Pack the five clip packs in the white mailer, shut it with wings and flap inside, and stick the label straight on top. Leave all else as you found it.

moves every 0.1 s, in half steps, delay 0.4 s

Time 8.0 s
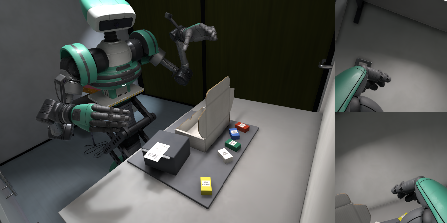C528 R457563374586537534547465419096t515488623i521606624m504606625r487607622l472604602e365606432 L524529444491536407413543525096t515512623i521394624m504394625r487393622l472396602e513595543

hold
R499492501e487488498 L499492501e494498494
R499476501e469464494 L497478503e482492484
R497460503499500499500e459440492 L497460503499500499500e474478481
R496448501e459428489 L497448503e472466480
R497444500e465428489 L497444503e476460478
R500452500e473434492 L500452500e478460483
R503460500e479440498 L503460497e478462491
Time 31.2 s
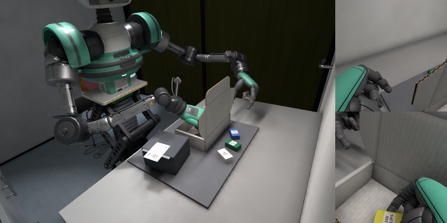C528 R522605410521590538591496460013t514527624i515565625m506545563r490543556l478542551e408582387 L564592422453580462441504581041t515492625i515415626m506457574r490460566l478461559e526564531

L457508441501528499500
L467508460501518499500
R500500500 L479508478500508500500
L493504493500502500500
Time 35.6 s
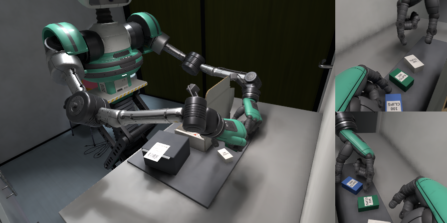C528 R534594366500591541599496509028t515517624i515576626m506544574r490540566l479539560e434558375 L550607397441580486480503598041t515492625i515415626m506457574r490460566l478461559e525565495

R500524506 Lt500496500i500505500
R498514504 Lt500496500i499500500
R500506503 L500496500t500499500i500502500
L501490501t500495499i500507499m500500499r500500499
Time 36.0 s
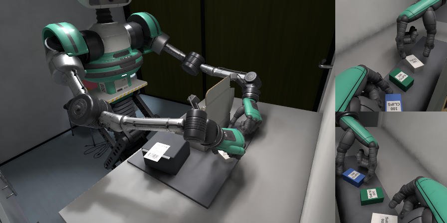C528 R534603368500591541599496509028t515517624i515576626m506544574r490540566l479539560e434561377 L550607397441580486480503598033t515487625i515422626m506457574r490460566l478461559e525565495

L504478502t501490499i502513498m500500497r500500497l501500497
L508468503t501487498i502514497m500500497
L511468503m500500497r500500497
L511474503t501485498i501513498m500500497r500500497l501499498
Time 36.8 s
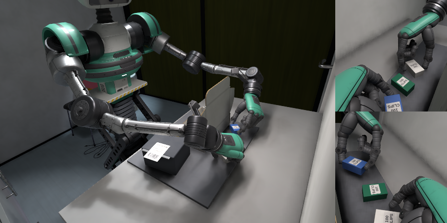C528 R534607369500591541599496509028t515517624i515576626m506544574r490540566l479539560e434562378 L552602398442580485480503598028t515484624i516427625m506456570r490460562l479461556e526563495

Rt500503500i500496500 L501498501500498500500
Rt500505500i500494500 L507500513500494500500m500499497l500499498e505502523
Ri500494500 L516502529499488501500
Rt500504500i500494500 L529502553499478501500r500499499
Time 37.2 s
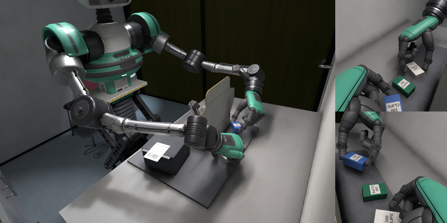C528 R534607369500591541599496509028t515517624i515576626m506544574r490540566l479539560e434562378 L552600398441580486481503598027t515484624i515427625m506456567r490460559l479460554e527562495

Rt500503500i500494500 L534500573499468501500
R499498501t500503500i500494500 L528494587499464501500
Rt500504500i501494500 L514490589497462503500r499499499
Rt499500500i500497499 L495486588499462501500
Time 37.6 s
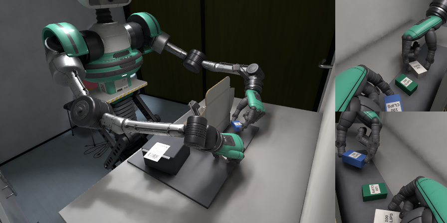C528 R534607369500591541599496509021t515521624i515571626m506544574r490540566l479539560e434563378 L554600400442580483477503597028t515484624i515427625m506456563r490459557l478459552e528563499

Rt500505499i501493498m500500499r500500499l500500499 L478482584499462501500
R499496499t501510498i501489497m500500497r500500497l500500498 L462476576499462501500e473464628
R499490499t501514497i502488497l501500497 L449474563499462501500
R500476497m500500497r500500497 L435472540500462503500
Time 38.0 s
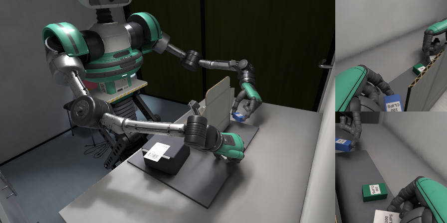C528 R534606369500591541599496509016t515524624i515566626m506544574r490540566l479539560e434563378 L560599417447579468453504588028t515484624i515427625m506455563r490458556l478459551e526567522

R500468494t501515496i502487496m500500497r500500497l501501497 L425472517500464503500
R500468492t501514497m500500497r500500497 L420474485501464501500
R500476492m500500497r500500497l500500498 L419480459501464501500
R500486494m500500497r500500497l500500498 L425486436500464500500
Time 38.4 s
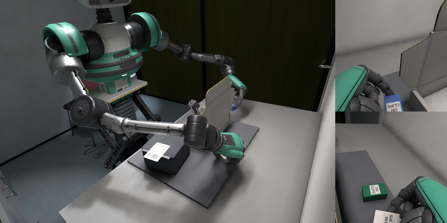C528 R534606369500591541599496509014t515524624i515563625m507544572r490540563l479539558e434562378 L554595433459578454430505571028t515484624i515427625m506455563r490458556l478459551e520561549

L430496421500466500500
Rm500500497r500501498l500501498 L434504411501470499500
L437510405503472500500
R499498501 L443518408503476500500
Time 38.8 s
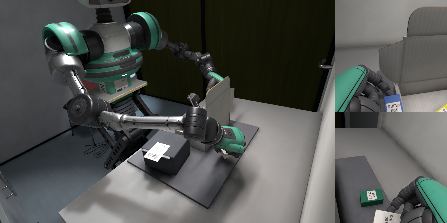C528 R534600368500591541599496509014t515525624i515564625m507544568r490540560l479540554e434560376 L538591431472578445413504550028t515484624i515427625m506455563r490458556l478459551e515563554

Rm500501498r499501499l500501499 L448524417501480499500
L459530434501484499500e468522423
L471532453501488499500
Rr500502499 L484530474
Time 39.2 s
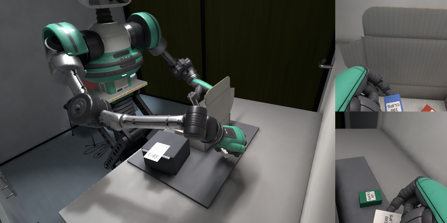C528 R534599367500591541599496509014t515525624i515564625m507544565r491541557l479540552e434560376 L526591415483579441405504532028t515484624i515427625m506455563r490458556l478459551e506583530

R501500501 L492526489500498500500
L499518499
L500512500
hold
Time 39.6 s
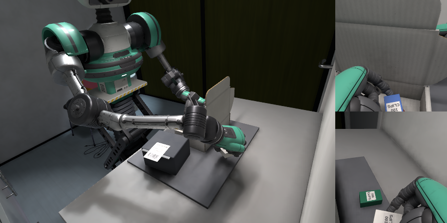C528 R534599367500591541599496509014t515525624i515564625m507545563r490541556l478541551e434560376 L516597398492580440402504517028t515484624i515427625m506455563r490458556l478459551e499589512

hold
hold
R487492495500502500500 Lt500493499i500507499
R472484488500506500500 L500498503t500501500i500501500
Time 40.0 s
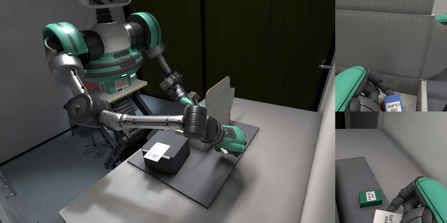C528 R534599368500591541599496509014t515525624i515564625m507545563r490543556l478541551e434560376 L515601396493580440401504516028t515484624i515427625m506455563r490458556l478459551e497590512

R448472478500510497500 L499496501i500499500
R428462474500514497500e412514468 Lt500501500i500498500
R413454475500518497500 L499488499t500501500i500498500
R406452485503520497500 L500478503t500502500i500498500
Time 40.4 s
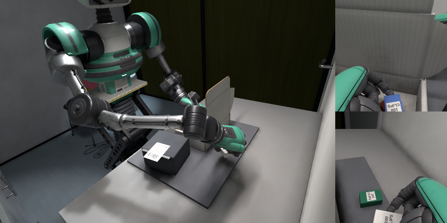C528 R533599367500591541600496509014t515525624i515564625m507545563r490543556l478541551e433561376 L515602396493580440401504516028t515484624i515426625m506455563r490458556l478459551e497590512

R405454505503520497500 L504464510t500507500i500491500m500501504r500500503l500501502
R413460528503520497500 L511452520500504500500t500506500m500501507r500501504l501503503
R429472556501520499500 L523444539501510499500m500501507r500502507l501502505
R449482577501520499500 L536444557502514496500i500498500m500500506e543478548
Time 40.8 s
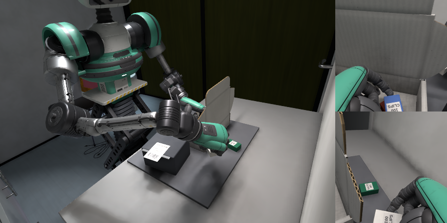C528 R520591362506591540600494499014t515525624i515564625m507545563r490543556l478541551e415564370 L515601396493580440401504516031t515486624i515424625m506455563r490458556l478459551e497590512

R478494593500520500500 L546450572502516496500m500500504r500500504l500500503e548470570
R506506599500518500500 L552456578503518497500m500500503r500500502e545462582
R533514598501516501500 L558460578503520497500r500500502l500500502e540456589
R549520592503514503500 L561462578503520497500r500500502e535448591
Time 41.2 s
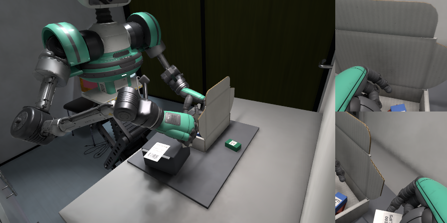C528 R502584368514591539598492484014t515525624i515564625m507545563r490543556l478541551e392564368 L517591401491580441402504520041t515492624i515415625m506457569r490459561l479461555e500589514

R559524585501512504500 L565462574502520496500e531440590
R565526579500510503500 L566462569502520496500l501500501
R565534571500508503500 L569464564503520497500
R560536559501508501500 L572466558503520497500
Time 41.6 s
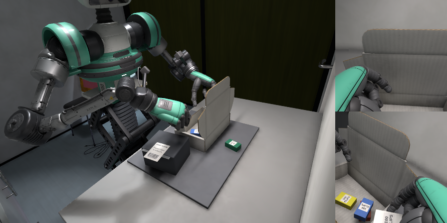C528 R502584388519591537595492470014t515525624i515564625m507545563r490543556l478541551e388567371 L527582417486581443405506532042t515493624i515415626m506457574r490460565l478461558e510581530

R546538542501506501500 L567470547501518499500
R532538528500504500500 L557474537501516499500
R517532515500502500500 L539482524501510499500
R506526506500502500500 L521490513500506500500
